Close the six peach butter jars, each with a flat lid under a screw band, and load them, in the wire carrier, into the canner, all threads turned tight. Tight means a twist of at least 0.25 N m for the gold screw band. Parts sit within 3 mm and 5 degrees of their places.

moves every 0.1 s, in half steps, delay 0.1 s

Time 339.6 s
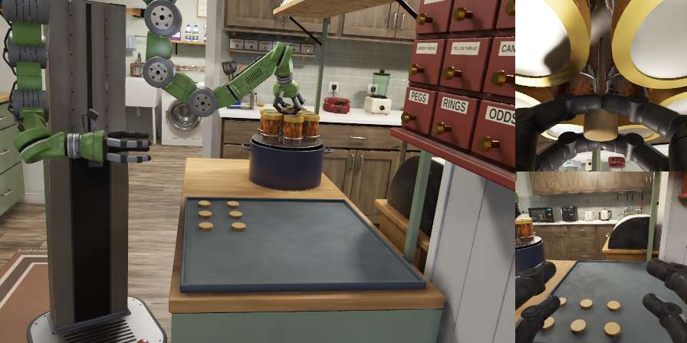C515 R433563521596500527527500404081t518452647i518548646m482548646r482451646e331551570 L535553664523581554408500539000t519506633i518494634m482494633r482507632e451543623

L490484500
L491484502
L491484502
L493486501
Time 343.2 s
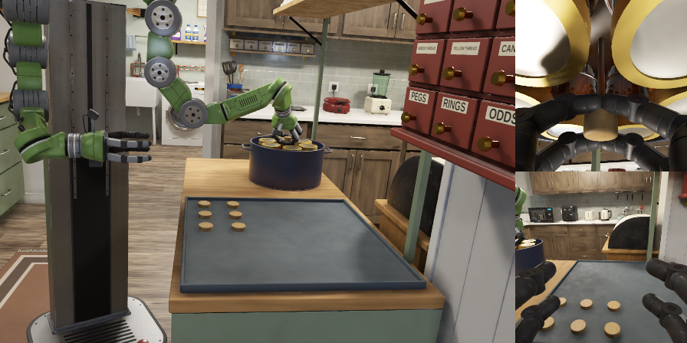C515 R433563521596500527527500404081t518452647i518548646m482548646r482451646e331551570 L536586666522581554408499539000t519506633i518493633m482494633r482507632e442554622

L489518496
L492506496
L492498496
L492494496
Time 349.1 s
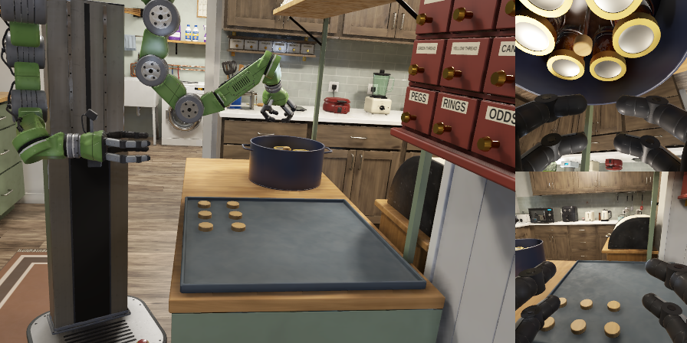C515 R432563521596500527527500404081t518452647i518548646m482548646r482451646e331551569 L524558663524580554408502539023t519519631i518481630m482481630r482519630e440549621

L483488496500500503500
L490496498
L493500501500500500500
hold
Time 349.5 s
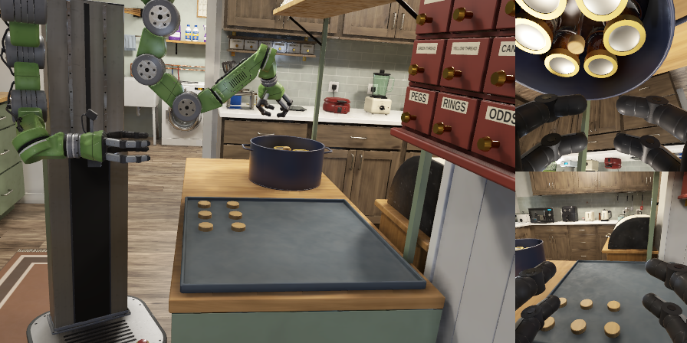C515 R433563521596500527527500404081t518452647i518548646m482548646r482451646e331551569 L522556662524581554408501539023t519519631i518481630m482481630r482519630e439548621

hold
L505510503
L519524508
L534544513
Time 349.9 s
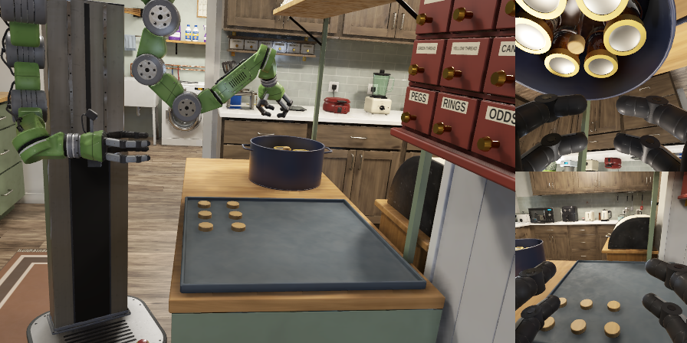C515 R432563521596500527527500404081t518452647i518548646m482548646r482451646e331551570 L522557663524581554408501539023t519519631i518481630m482481630r482519630e439548621

L545562517
L542572517
L533572512
L519564508
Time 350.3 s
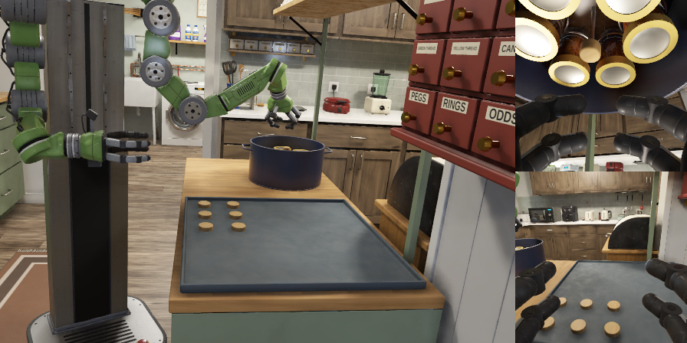C515 R433563521596500527527500404081t518452647i518548646m482548646r482451646e331551569 L533571666523581554408500539023t519519631i518481630m482481630r482519630e444552623

L507552505
L498536501
L497522500
L496510501
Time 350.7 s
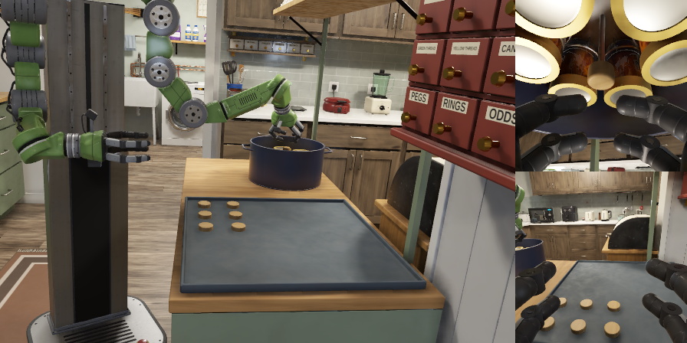C515 R432563521596500527527500404081t518452647i518548646m482548646r482451646e331551570 L535581667523581554408500539023t519519631i518481630m482481630r482519630e444553623

L496504501
hold
L494500499
hold
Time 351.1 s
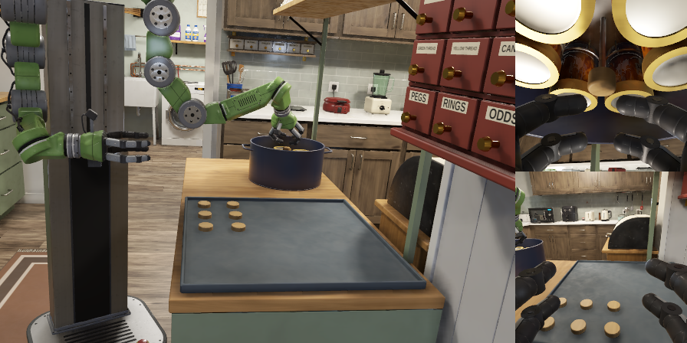C515 R433563521596500527527500404081t518452647i518548646m482548646r482451646e331551569 L535582667524581554408501539023t519519631i518481630m482481630r482519630e443554623

hold
L496500501
L497502503
hold
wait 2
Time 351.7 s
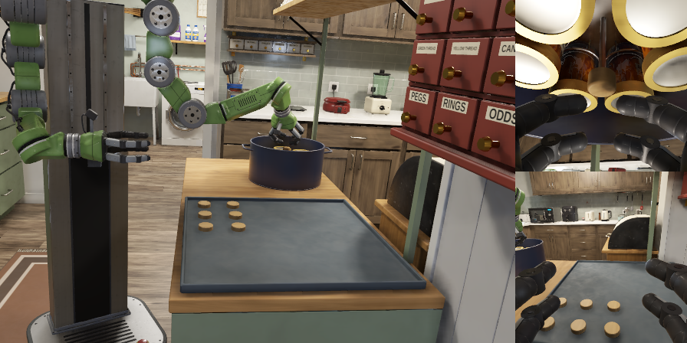C515 R433563521596500527527500404081t518452647i518548646m482548646r482451646e331551570 L536582667524581554408501539023t519519631i518481630m482481630r482519630e443554623

L496522498
L496544498
L496544501
L496532501
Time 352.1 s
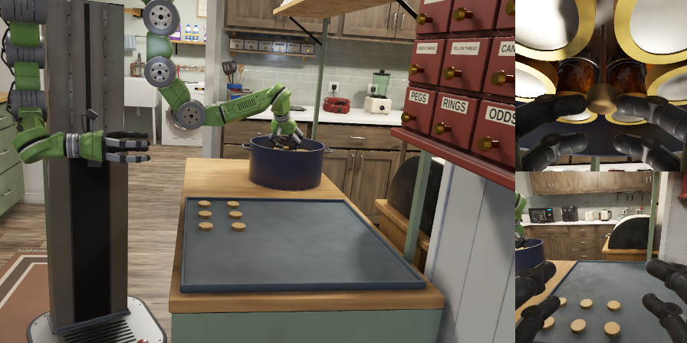C515 R432563521596500527527500404081t518452647i518548646m482548646r482451646e331551570 L536589667524581554408501539023t519519631i518481630m482481630r482519630e442555622

L494522499
L494516499
L496512501
L496508501
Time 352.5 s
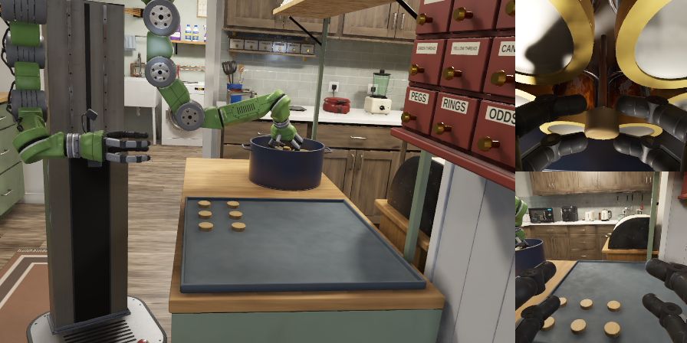C515 R432563521596500527527500404081t518452647i518548646m482548646r482451646e331551570 L536593667524581554408501539023t519519631i518481630m482481630r482519630e441556622

hold
hold
L496500501498500501500
hold
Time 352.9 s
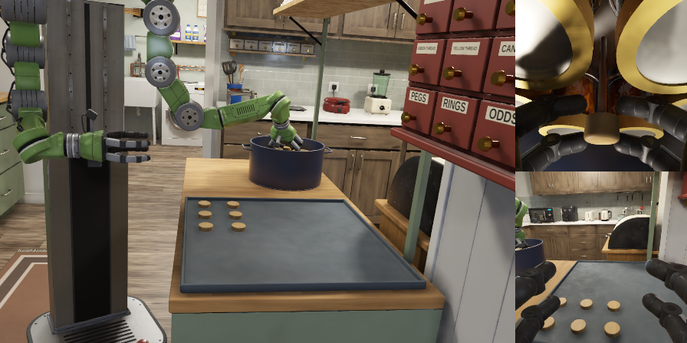C515 R433563521596500527527500404081t518452647i518548646m482548646r482451646e331551570 L536594667523581554408500539023t519519631i518481630m482481630r482519630e441556622

hold
Lt500498500i500503500m500503500r500497500
Lt500495500i500505500m500505500r500495500
hold
Lt500496500i500505500m500505500r500495500
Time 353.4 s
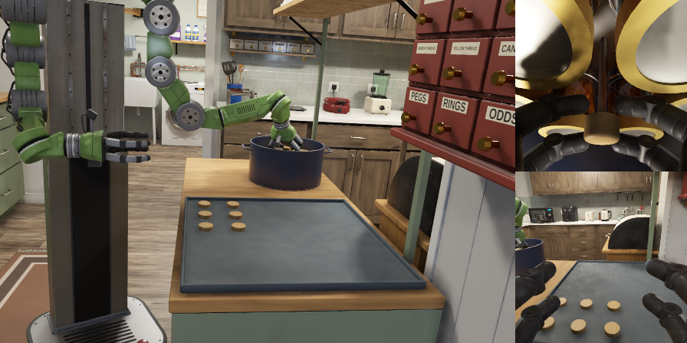C515 R433563521596500527527500404081t518452647i518548646m482548646r482451646e331551570 L536594667523581554408500539017t519516631i518484631m482484630r482516630e442556623

Lt500497500i500505500m500505500r500495500
Lt500497500i500505500m500505500r500495500
Lt500497500i500505500m500505500r500495500
Lt500496500i500505500m500505500r500498500
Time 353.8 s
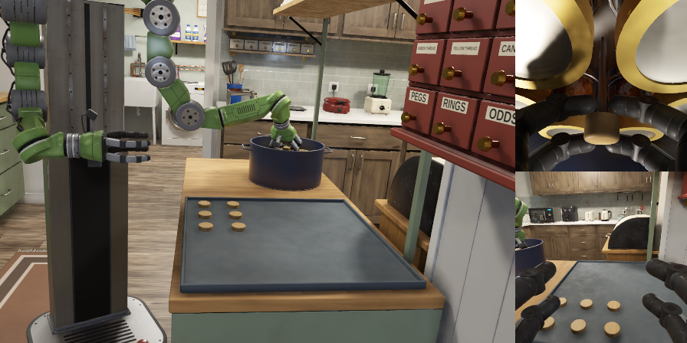C515 R433563521596500527527500404081t518452647i518548646m482548646r482451646e331551570 L536594667523581554408500539007t519512631i518489631m482489631r482511631e442556623

Lt500496500i500505500m500505500r500501500
Lt500495500i500505500m500499500
Lt500495499
L494498499t500500499i500502499m500502499r500498499
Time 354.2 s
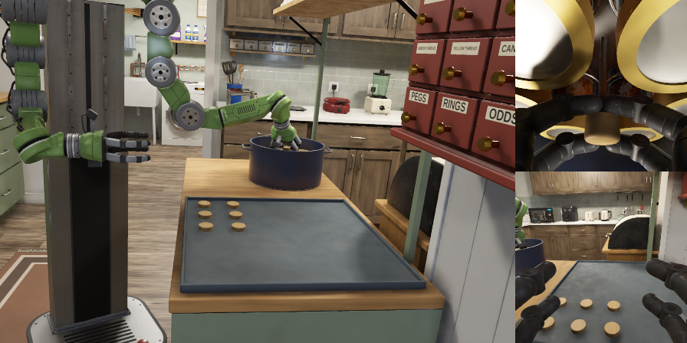C515 R433563521596500527527500404081t518452647i518548646m482548646r482451646e331551570 L536594667523581554408500539000t519508632i518493631m482491631r482511631e442556623

Lt500495495i500509493m500512494r500489494
Lt500490491i500517486m500520487r500482488
Lt500486489i500522483m500523483r500478484
L493492498r500480486
L493484498i500520486
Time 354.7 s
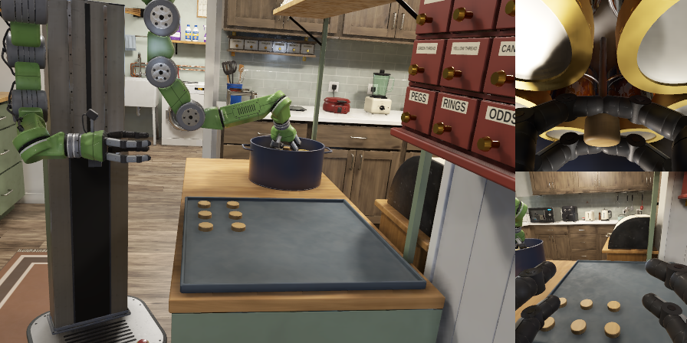C515 R433563521596500527527500404081t518452647i518548646m482548646r482451646e331551570 L536594668523581554408500539000t519506629i518496629m482496629r482507629e442556623

L495478497t500487491
L493470495i500521485m500520485
L492464494t500486491r500480486
L495458494t499486490m500521484
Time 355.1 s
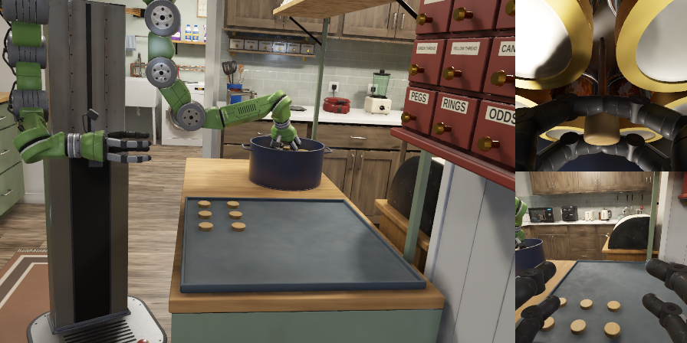C515 R433563521596500527527500404081t518452647i518548646m482548646r482451646e331551570 L535594667522582553408499539000t519506630i518496630m482496630r482507629e441556622

L496456493t499485489i500522483m500521483r500479485
L495462491
L491460489
Lt500486489i500520484m500519485r500481486
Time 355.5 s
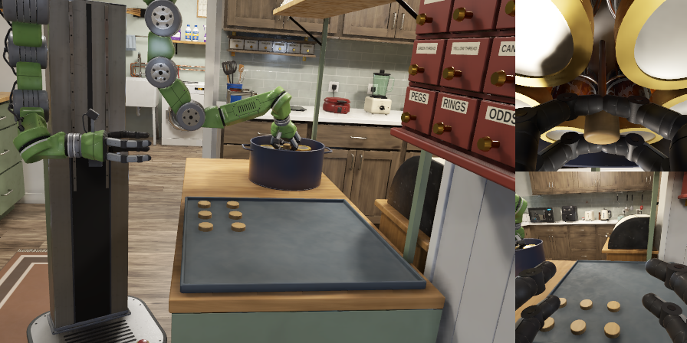C515 R433563521596500527527500404081t518452647i518548646m482548646r482451646e331551570 L536590666523581554408500539000t518506631i518496631m482496630r482507630e441555622

Lt500487490i500519485m500518486r500482487
hold
L493484498t500488491i500518487m500517488r500483489
L492492496i500517487m500516488
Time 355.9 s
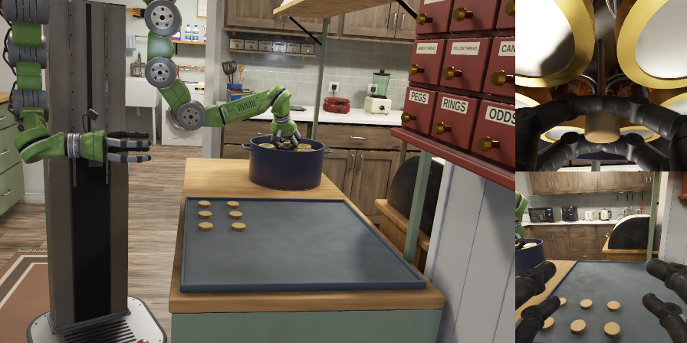C515 R433563521596500527527500404081t518452647i518548646m482548646r482451646e331551570 L536588666523581554408500539000t518506631i518496632m482496631r482507630e442555622

L491504495r500484489
L491506495t500490493i500514490m500514490r500486491
L492498496i500513490m500512491r500487492
L492494496t500491493i500513491
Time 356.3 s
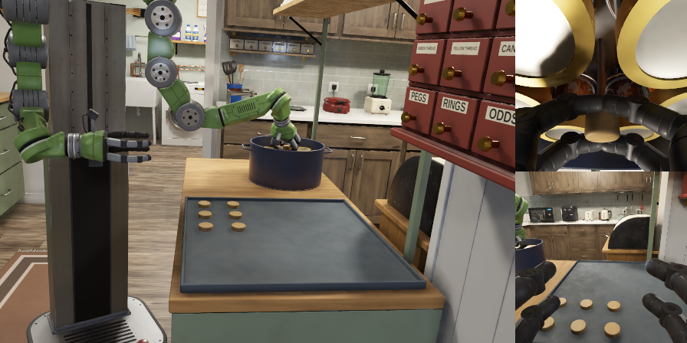C515 R433563521596500527527500404081t518452647i518548646m482548646r482451646e331551570 L536592666523581554408500539000t519506632i518495632m482496632r482507631e441556622

L491494495t500492494i500511492m500511492r500489493
L491496495
L492498496r500489492
L492502496
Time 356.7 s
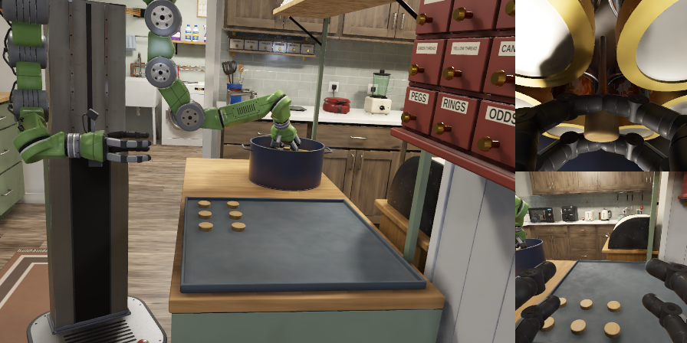C515 R433563521596500527527500404081t518452647i518548646m482548646r482451646e331551570 L536593666523581554408500539000t519506632i518495632m482495632r482507632e441556622

L491506495t499491493i500512491m500512490r500487491
L492508496t499490493i500514490m500514489r500486490
Lt500489492i500516489m500516488r500484489
Lt500486490i500520485m500520484r500480485
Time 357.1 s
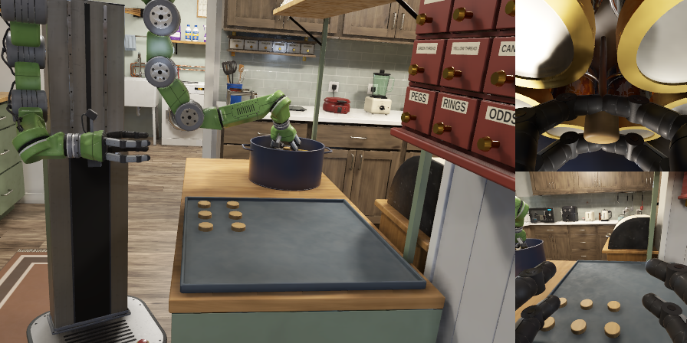C515 R432563521596500527527500404081t518452647i518548646m482548646r482451646e331551569 L536594666524581554408501539000t518506631i518495631m482495632r482506631e441556622

hold
L489504496i500519486m500519485r500481486
L489496496
L491488495m500518486r500482487
L491480495t500488491i500518487
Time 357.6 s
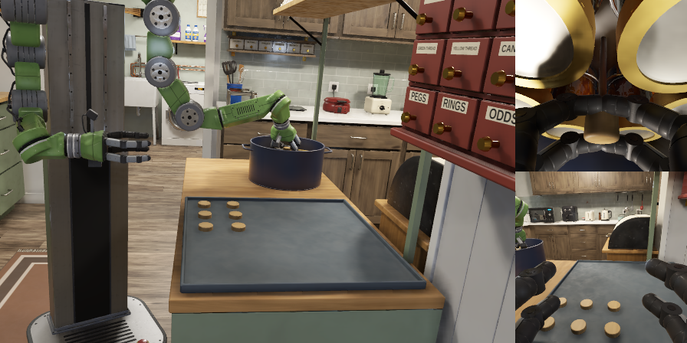C515 R433563521596500527527500404081t518452647i518548646m482548646r482451646e331551569 L536594666523581554408501539000t519505631i518495631m482496631r482506631e441556622

L491474495t500488492i500516488m500516488r500484489
L490470498t500490492i500515489m500514489r500486490
L492466499t499491494i500513491m500512491r500487492
L493470501t499492494i500511492m500510492r500490493
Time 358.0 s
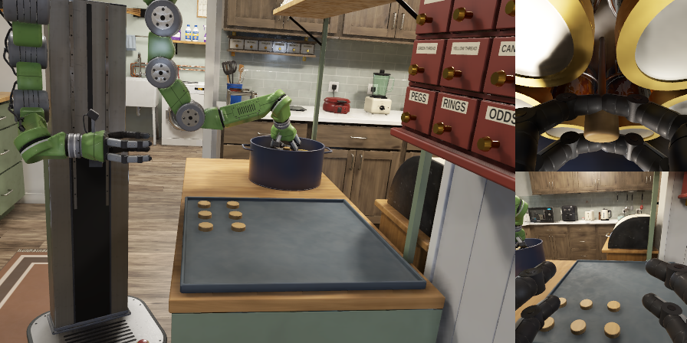C515 R433563521596500527527500404081t518452647i518548646m482548646r482451646e331551570 L536592666523581554408500539000t519505632i518495632m482496632r482506631e441556622

L494478502i500511492
Lt500495496i500507494m500507495r500493495
Lt500494495i500508494m500508494r500492495
L492486496i500509493
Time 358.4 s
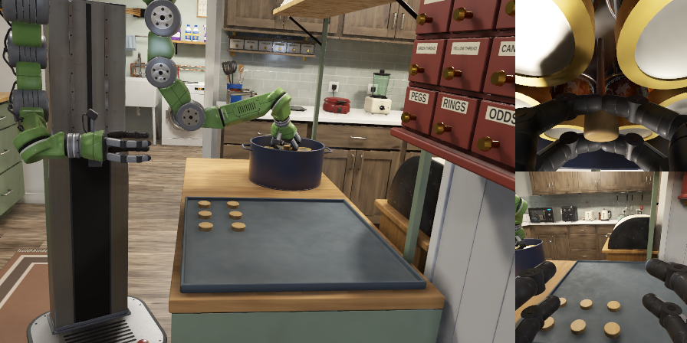C515 R433563521596500527527500404081t518452647i518548646m482548646r482451646e331551570 L536591667523581554408500539000t519506632i518494633m482495632r482507632e441556622

L492490496
L491492495i500509494m500508494
L492492496t500494495i500508494r500493495
L492496496m500507494
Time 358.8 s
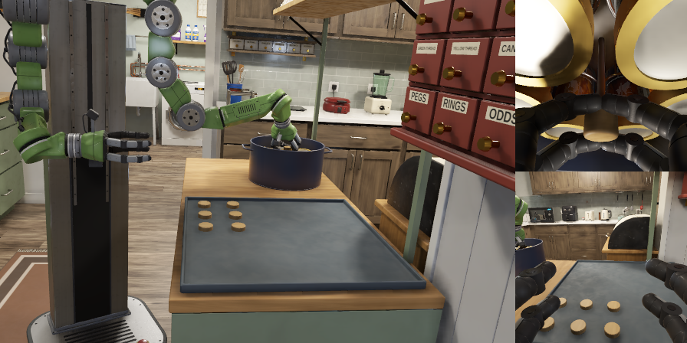C515 R433563521596500527527500404081t518452647i518548646m482548646r482451646e331551570 L536593667523581554408500539000t519506633i518494633m482494633r482507632e441556622

L492498496t500495496i500507495
L491502495t499493495i500509494m500509493r500491494
L491508495t499491494i500512492m500512491r500488492
Lt500491493i500513491m500513490r500487491
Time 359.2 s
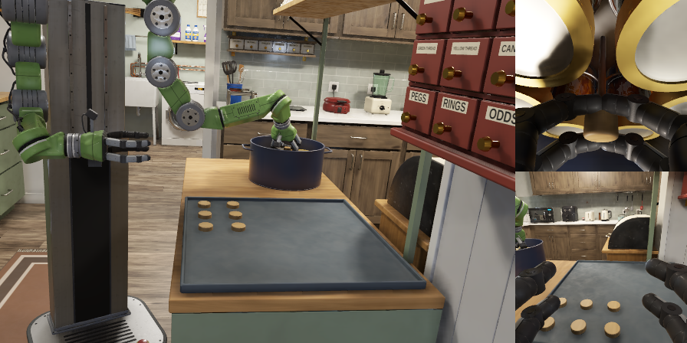C515 R433563521596500527527500404081t518452647i518548646m482548646r482451646e331551570 L536593667524581554408501539000t519506632i518494632m482494632r482506632e441556622

Lt500490493i500515490m500515489r500486490
hold
Lt500489492i500516489m500516488r500485489
L492518499i500515489
